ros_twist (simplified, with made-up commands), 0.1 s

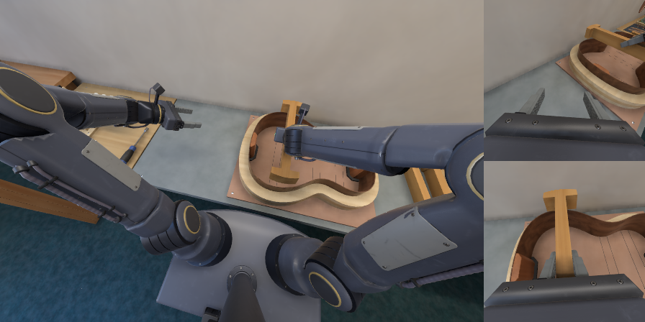R 472 -66 1031, 68 -1 -73, -1 -100 1, 28. L 453 310 1053, 57 -59 -57, -71 -70 0, 77. Base. Head 13 60. Camera 37 17 1535, 49 11 -87, 23 -97 0

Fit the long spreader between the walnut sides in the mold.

right_twist: {linear: {x: 0.005, y: 0.024, z: -0.067}, angular: {x: 0.00, y: 0.00, z: 0.00}}
right_gripper: {position: 0.000}
left_twist: {linear: {x: 0.000, y: 0.000, z: 0.000}, angular: {x: 0.00, y: 0.00, z: 0.00}}
left_gripper: {position: 0.077}
cmd_vel: {linear: {x: 0.000, y: 0.000}, angular: {z: 0.00}}
head: {pan: 0.00, tilt: 0.00}
